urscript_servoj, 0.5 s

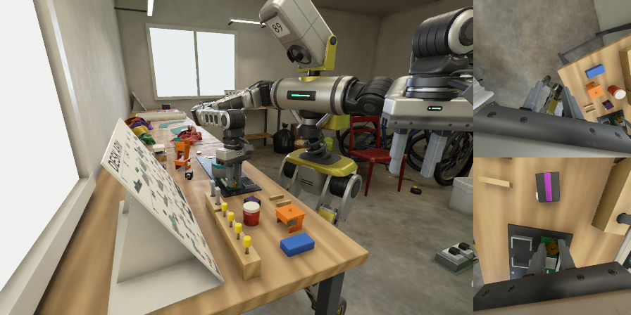R joints 72 25 -83 108 -105 94 -14, 379 -49 42, 0 0 -100, 100 9 0, 24. L joints 143 86 -125 117 -78 105 63, 328 391 209, 0 0 -100, 53 -85 0, 38. Torso joints 381. Base. Camera 796 471 352, -60 -73 -32, -77 64 -1
servoj([1.2638, 0.4369, -1.4411, 1.8830, -1.8387, 1.6488, -0.2394]) # right
rq_move(200) # right
servoj([2.5021, 1.4946, -2.1735, 2.0338, -1.3630, 1.8381, 1.1070]) # left
rq_move(167) # left
set_torso([0.381])
set_base([0.000, 0.000, 0.0000])

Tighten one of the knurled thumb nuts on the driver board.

servoj([1.1858, 0.4293, -1.3490, 1.8692, -1.8939, 1.7153, 0.7814]) # right
rq_move(214) # right
set_base([0.000, 0.000, -0.0004])
